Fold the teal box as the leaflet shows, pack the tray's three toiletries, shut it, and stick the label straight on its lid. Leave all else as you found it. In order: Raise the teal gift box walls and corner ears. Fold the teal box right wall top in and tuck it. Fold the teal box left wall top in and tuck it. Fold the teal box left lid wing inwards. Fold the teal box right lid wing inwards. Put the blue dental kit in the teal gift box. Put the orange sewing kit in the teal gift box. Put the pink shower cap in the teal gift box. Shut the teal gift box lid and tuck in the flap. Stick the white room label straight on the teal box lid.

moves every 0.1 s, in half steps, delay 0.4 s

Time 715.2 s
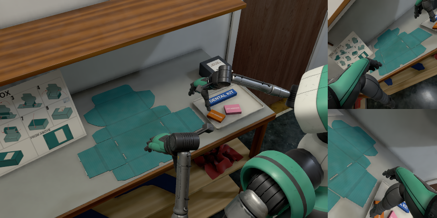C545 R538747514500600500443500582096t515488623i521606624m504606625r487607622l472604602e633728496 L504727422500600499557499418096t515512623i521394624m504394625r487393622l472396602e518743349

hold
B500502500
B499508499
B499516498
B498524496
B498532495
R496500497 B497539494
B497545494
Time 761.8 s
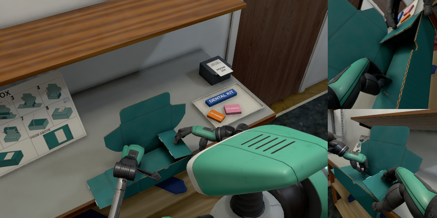C545 R521756457442579481429462559071t515503624i521589626m504590625r487592621l473587609e628758405 L475768449489595530476527407000t510454619i516444624m507454563r490457556l478458551e457754334

R496518523524442491500t500503500i500498500r501498500 L496538507471500486500
R492518525521442496500t500504500i500499500 L494534510464502482500
R489516526519446499500t500511500i500496500m500498501r500496500l500497500 L491530511463502481500
R486512524517450503500t501521499i500489500m500494501 L493530508471502486500
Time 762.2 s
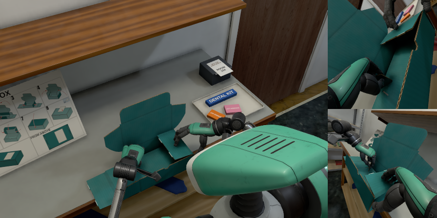C545 R523756458461590481411468532072t515504624i521591625m505592625r487590621l473589609e628751418 L475768449489595530476527407000t510454619i516444624m507454563r490457556l478458551e457754334

R482510522516452505500t501527496i500485499m500491500r500495500l500496500 L494530503483500490500
R483510518513458505500t502527494i500483498m500489499
R485510514510466503500t499490501i500499500m500499501r500499500
R487510511505478503500t499487503m500501501r500496500l500496500
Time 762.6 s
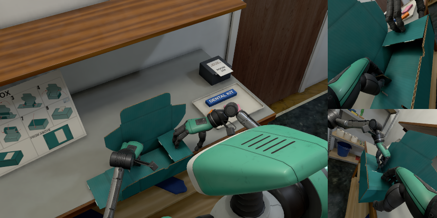C545 R523758462470594484406468490065t515509624i521588625m504589624r488588621l473589609e621748427 L476768450498599513477513403000t511455619i516444624m507455560r490457556l478458551e456751343

R486510508502486504500t498485503i500501501m500496501r500494500l500494500
R486510504499492502500t499495501i500499501l500496500 L496534500
R486510504499496502500l500498500
R491510504497498501500i500498500m500497500
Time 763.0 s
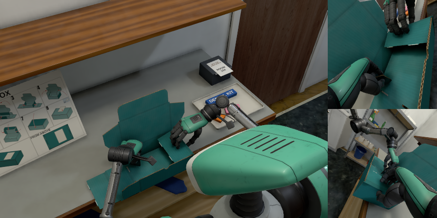C545 R520759464470594484415466460032t517531622i521576625m504580624r488583621l473585609e612746432 L475768450499600509478509403000t511455620i516444624m507455560r490457556l478458551e456750346

Ri500499500m500498500
hold
hold
R491522499510500478500t500501500r500499500l500499500
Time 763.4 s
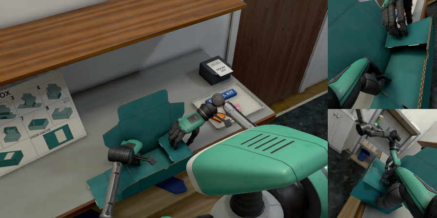C545 R518760464469593483419464453045t515517625i521577626m504577625r488578621l473580609e608746433 L475768450499600509478509403000t511455620i516444624m507455560r490457556l478459551e456750346

R487538495521500459500t500503500i500498500r500498500l500498500
R488546497525502457500t500505499i500496499r500493500l500493500
R493548500520502465500t501508499i500495499m500498500
R498542503511500477500
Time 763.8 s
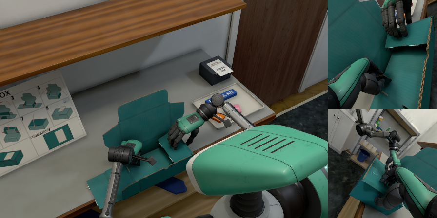C545 R517760464468593482419463453044t515517625i521576626m504576625r488577621l473579609e608746433 L475768450499600509478509403000t511455620i516444624m507455560r490457556l478458551e456750346

R500534504505500487500t500507499i500496500m500498500r500497500l500498500
R501526505504500493500t500508499i500496500m500498500r500499500l500498500
R502520508503500495500t500508499i500495500m500497500l500498500
R507512511504500493500t500509498i500494499m500497499r500499500l500497500
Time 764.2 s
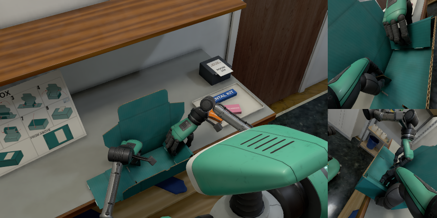C545 R517768464494600497413493451039t515520624i521573625m504575625r488572621l473573609e605743437 L475768450499600509478509403000t511455620i516444624m507455560r490457556l478459551e456750346

R511508513502500492500t500509498i500493499m500496499l500497500
R508504510t500508498i500493498m500496499l500497500
R505504507500500500500t501506499i499490498m500496500r500498500
R503504506498500503500t501506498i499488497m500495499l500498500
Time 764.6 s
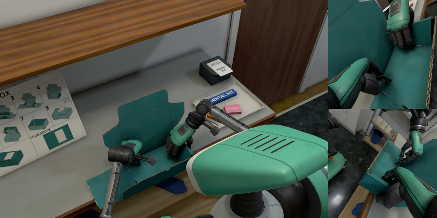C545 R518772464501600501413501451030t515526624i521570625m504572625r488570621l473571609e605743437 L475768450499600509478509403000t511455620i516444624m507455560r490457556l478459551e456751346

R502504508497500505500t501507498m500495499r500497499
R502504508495500504500t501509498i500488497m500495499l500498500
R502502508494500506500t501509498i500488497m500495499r500498499
R503502506495500509500t501510498i500488497m500495499
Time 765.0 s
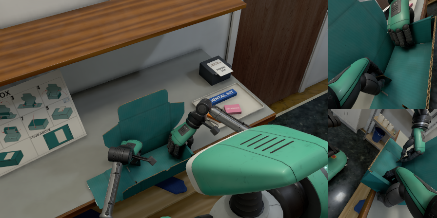C545 R519773465503600502413504450022t515532623i521569625m504570625r488569621l472567609e605742437 L475768450499600509478509403000t511455620i516444624m507455560r490457556l478459551e456750346

R501502505495500509500t501511497i499487497m500495499l500498500
R501500505495500509500t501512496i499487496m500495498l500498500
R499500506493500508500t501513496i499486496m500494498l500497500
Rt502514495
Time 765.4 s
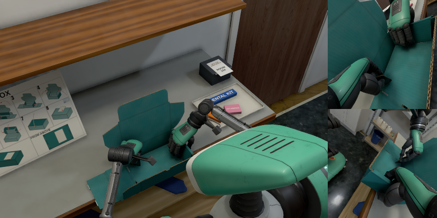C545 R519773465500600500413499450017t515534622i521565625m504567624r488567621l472565609e606743437 L475768450499600509478509403000t511455620i516444624m507455560r490457556l478458551e456750346

R496500502499500502500t502514495i500487496m500495499l500498500
Rt502516494i500488496l500498500
Rt502517494i500488496m501496499r500499500
Rt502519493i499488496m501496499l500498500
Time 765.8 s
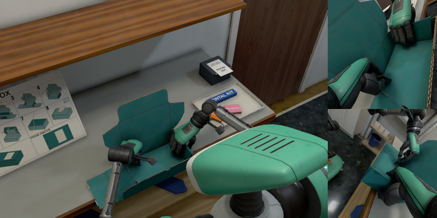C545 R520773466493600496413493451010t515537622i520561624m504563623r488566620l472563609e608744435 L475768450499600509478509403000t511455620i516444624m507455560r490457556l478458551e456751346

Rt502520492i499487495m500496499l500498500
Rt502522491i499485494m500495498r500499500l500498500
Rt502523490i500484494m500494498l501497499
Rt502518493i500488496m500495499l501498499
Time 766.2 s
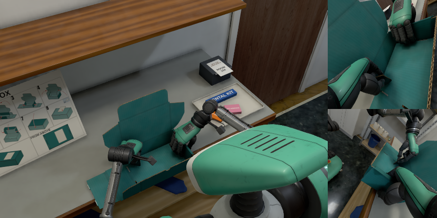C545 R520773466493600496413492451005t515539622i521558624m504559623r488566620l472560609e608744435 L475768450499600509478509403000t511455620i516444624m507455560r490457556l478458551e456750346

R495502504t501506498i500496499m500499500l500499500
R498494503t500499500i499501500m500501500r500501500l500501500
R498458503i499502500m500502500r500502500l500502500
R500418504t500499499i499502499m500502499r500503500l500503500
R503398506502500497500t500499499i500502499m500503499r500504500l500503500
R509408508502500492500t500493500i500506500m500506500r500506500l500507500
R517454510503500490500t500490501i500510500m500509501r500507501l500509500
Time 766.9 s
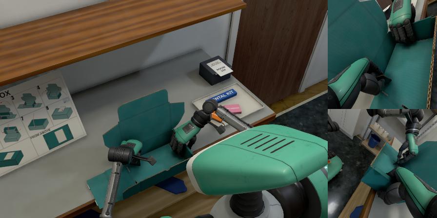C545 R520772466493600496414492450007t515537623i521559625m504559624r488565620l472560609e608744435 L475768450499600509478509403000t511455620i516444624m507455560r490457556l478459551e456750346

R523504511504502489500t500490502i500508501m500507502l500509500
R517528507503502490500r500501501
R504526505r500498500
R497522505t500498500i501500500r500496500
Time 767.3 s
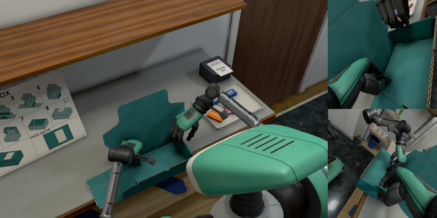C545 R522752466495600498413495450016t515533623i520564625m504564624r488571620l472566609e607738440 L475768450499600509478509403000t511455620i516444624m507454560r490457556l478459551e456750346

R499528506t500499500
R499528506
hold
Ri501502501
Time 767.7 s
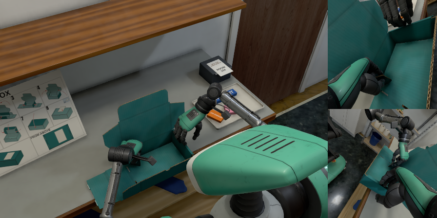C545 R525755467499600500413500451030t515525624i520569625m504570625r488572621l472573609e609737440 L475768450499600509478509403000t511455620i516444624m507454560r490457556l478459551e456750346

hold
Ri500503502
Ri500503502m500502501
hold
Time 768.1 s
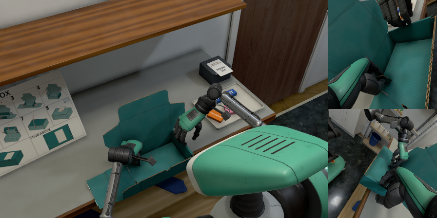C545 R525755467498600500413498451030t515524624i521568624m504569625r488570621l472573609e609738440 L475768450499600509478509403000t511455620i516444624m507454560r490457556l478459551e456750346

Lt507478489i506529483
Ri501504502 L496520502495502497500t503489495i502514494m500500501
L498500503498502499500t500501500i500499500
L498474499
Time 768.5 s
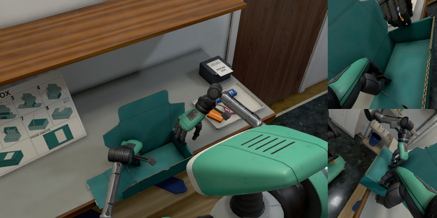C545 R525755467498600500413498451030t515524624i521569625m504569625r488570621l472573609e609738440 L475768450499600509478509403000t511455620i516444624m507454560r490457556l478459551e456750346

R502526504i500504501 L498446492499500497500t500501500i500499500
Ri499505501m499501500 L497430482500496496500t500501500i500498500
Ri499505501 L493430473501492491500t501504500i500496500r500500501
Ri499505501 L489444459501480482500t502512503i499493501m500500502r500503503l501502503e495504476
